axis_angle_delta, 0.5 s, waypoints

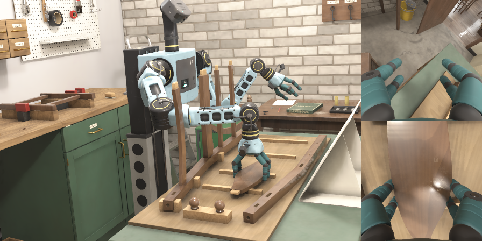R 520 -367 33, 0 0 -100, -100 1 0, 89, tips 19 -52 131, 19 53 131, -19 52 132, -19 -51 132. L 500 351 192, 66 33 -67, 67 -66 33, 72, tips 19 44 131, 19 -44 131, -19 -44 131, -19 44 131. Base. Camera 1023 -1886 599, -44 87 -22, 90 44 -7

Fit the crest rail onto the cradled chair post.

right position: -0.1 0.9 8.4; rotation: 0.80 -0.09 -0.59 6.6; gripper: 7.4; thumb: 0.0 3.8 -0.3; index: 0.0 -5.7 -1.0; middle: 0.0 -5.6 -1.1; ring: 0.0 5.4 -1.1
left position: 0.0 0.0 0.0; gripper: 7.2; thumb: 0.0 0.0 0.0; middle: 0.0 0.0 0.0; ring: 0.0 0.0 0.0
